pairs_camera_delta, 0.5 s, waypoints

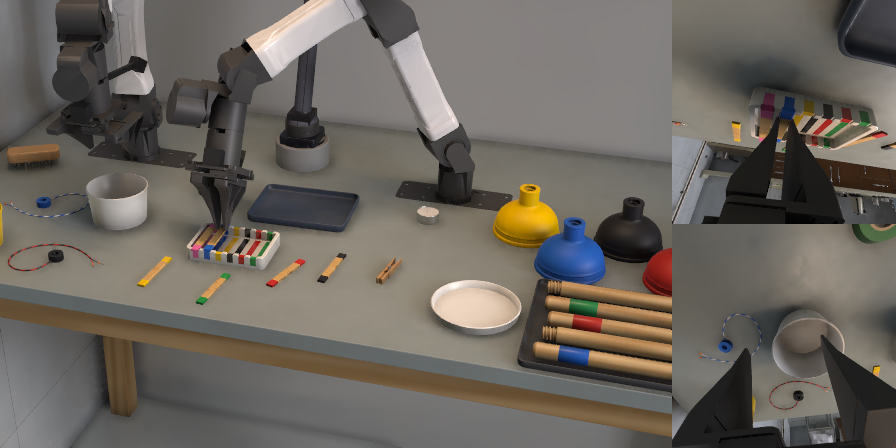R -377 -132 1882, 0 86 52, 96 15 -25, 75. L -184 -1 1812, -13 99 -1, 97 13 -23, 11. Camera 890, 0 -88 -47

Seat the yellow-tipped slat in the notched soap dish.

R: position x=+0 y=+0 z=+0 | L: position x=+0 y=-1 z=-2 rotation rx=+0.0 ry=+0.0 rz=+0.0 grip=+15
